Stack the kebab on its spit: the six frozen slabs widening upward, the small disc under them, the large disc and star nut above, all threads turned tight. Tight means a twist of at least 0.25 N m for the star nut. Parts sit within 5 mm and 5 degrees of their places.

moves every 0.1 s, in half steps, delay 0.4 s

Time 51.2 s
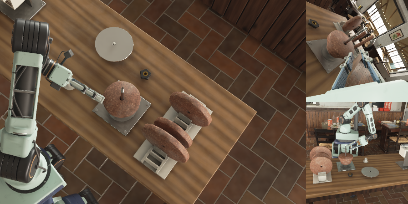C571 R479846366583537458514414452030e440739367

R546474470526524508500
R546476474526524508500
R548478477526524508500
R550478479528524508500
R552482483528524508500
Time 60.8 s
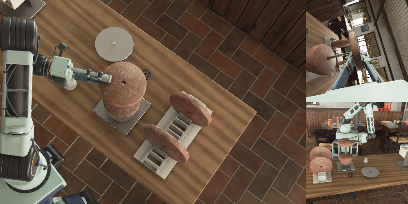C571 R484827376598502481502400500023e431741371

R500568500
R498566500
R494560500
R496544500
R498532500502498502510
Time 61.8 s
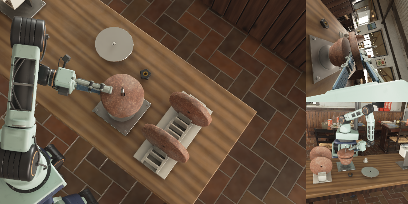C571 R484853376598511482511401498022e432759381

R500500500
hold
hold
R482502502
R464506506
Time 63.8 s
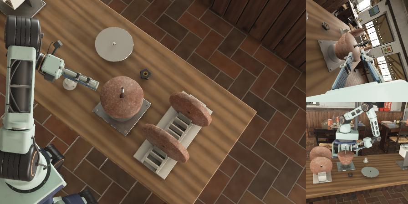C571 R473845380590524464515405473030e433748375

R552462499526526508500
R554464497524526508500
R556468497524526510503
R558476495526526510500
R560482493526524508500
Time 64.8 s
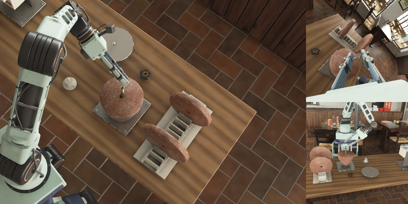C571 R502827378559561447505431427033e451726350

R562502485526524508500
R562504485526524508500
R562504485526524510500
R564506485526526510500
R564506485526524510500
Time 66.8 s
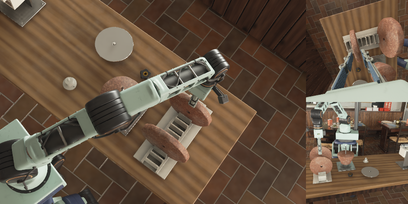C571 R564831362500600500441500419033e491739319

R500532504
R500544504
R502546502
R500550500
R500548500
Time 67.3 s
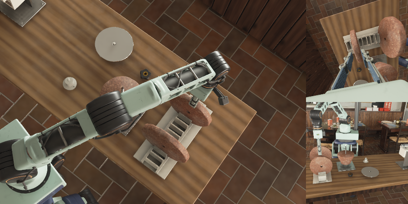C571 R564834363500600500441500419033e492740319

R500542500
R500532500
R500516500
hold
hold
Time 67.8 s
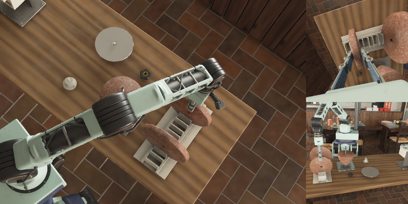C571 R564846363500600500441500419033e495744320

R500500500500500500486
hold
hold
hold
hold
R500500500500500500494
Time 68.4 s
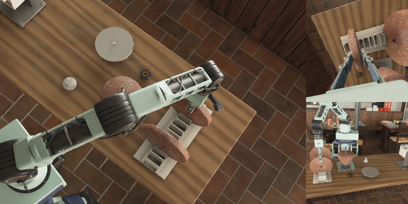C571 R564849363500600500441500419026e495744320

hold
hold
R500486500
R500474500
R502462500
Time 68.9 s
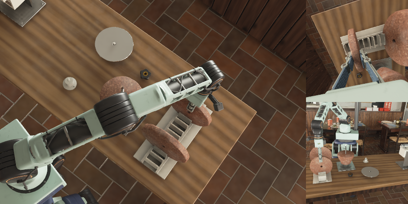C571 R564849363500600500441500419022e495744320

R500462500
R500470500
hold
hold
hold
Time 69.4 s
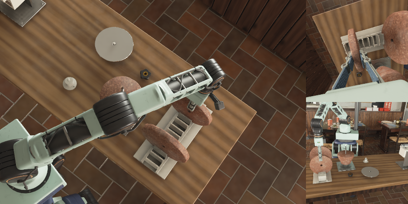C571 R564844363500600500441500419022e494743320

R500484500
R500470500500498500500
R498462502498494502500
R492464502494490504500
R484470506488484506500
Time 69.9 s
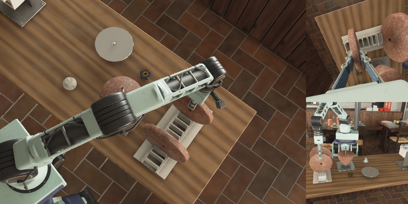C571 R564842363500600500441500419022e493742320

R474476510484478508500
R466480514482474508500
R460482514480472508500
R458480516480470508500
R456480518480470508500
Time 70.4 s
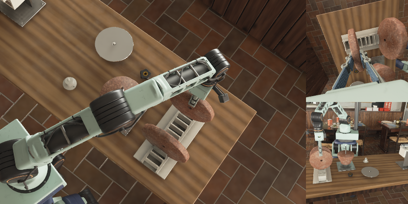C571 R562834364496600493449492414022e493743324

R456482518478472508500
R456482516478472506500
R456484516478470504500
R454482516478472502500
R454484518478472502500
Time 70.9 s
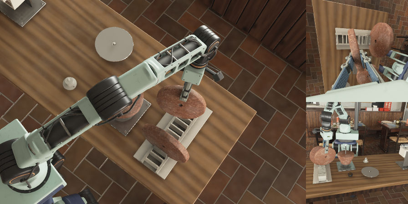C571 R551829368494596473475472407022e489743333

R456484516478472502500
R456484514476472500500
R454484514476472498500
R454486516478472498500
R454486514478472496500
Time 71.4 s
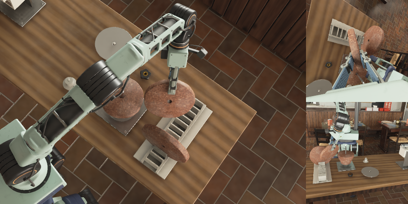C571 R539826373502588453501453412022e482741342

R456486512478472494500
R454488510478472494500
R456490508478472492500
R458490506478472490500
R456490504478472490500
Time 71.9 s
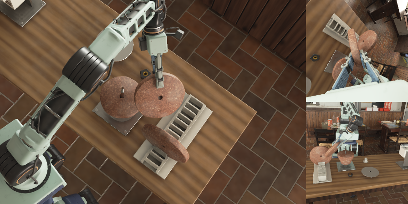C571 R528823377520576438522435427022e472737349

R456492502478474490500
R458494500480474488500
R458496500480472486500
R458494500480472484500
R458494500482474484500
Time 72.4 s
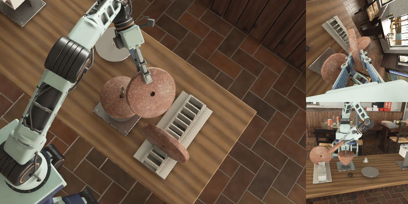C571 R516821378544561434533421449022e461733352

R458498498484474482500
R458500496484474482500
R458502496484474480500
R460504498486474480500
R460506496486474478500
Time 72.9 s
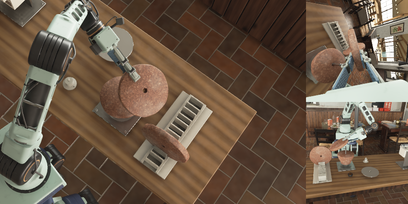C571 R505820378568543441531410471023e451731355

R460508494488474478500
R462510494488474478500
R464510494490476478500
R468512494492480480500
R472510496494482484500e464526530
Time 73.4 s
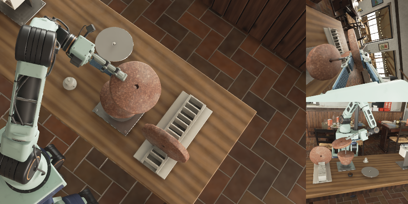C571 R494822377588522458519402490023e442733361

R478508496494486486500e460522524
R484504496496488488500e464518518
R492500498
R496498498
R500498498
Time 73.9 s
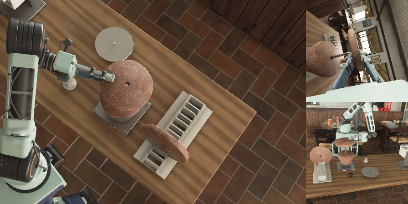C571 R485826376597504478504400499023e433740369

hold
R500498500500500494500
hold
R498502500498498498500
R496508500500498502500
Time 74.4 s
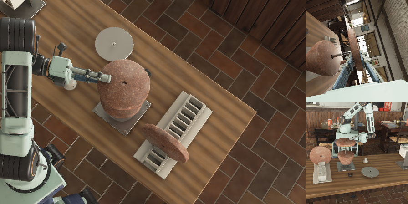C571 R484826376598501481501400500023e430741370

R498520498502500504500
R504534498502502508500
R508544498500500508500
R506552498
R502556500
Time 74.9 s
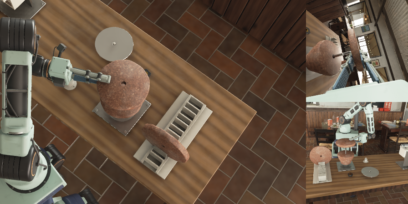C571 R483829376598503482503400499023e430742371

R500550502500500498500
R498538500
R496528500
R496520500500500500510
R498506500500500500507
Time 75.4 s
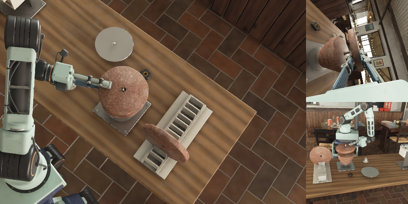C571 R484843376598508481508400499022e431751377

hold
R498500500
hold
hold
hold
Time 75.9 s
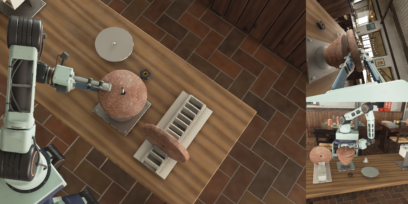C571 R483847376598509482509400498030e431755379

R478500504
R458504508
R452508509
R458508508
R468514506
R476518504
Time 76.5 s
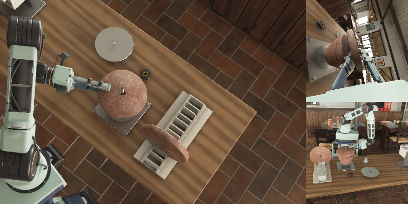C571 R480848377598509482509400499030e429756380

R474514504
R468504504502502500500e472504502
R474490502508508504500e470478490
R484478494516516508500e488458480
R494468486522520510500e514444472
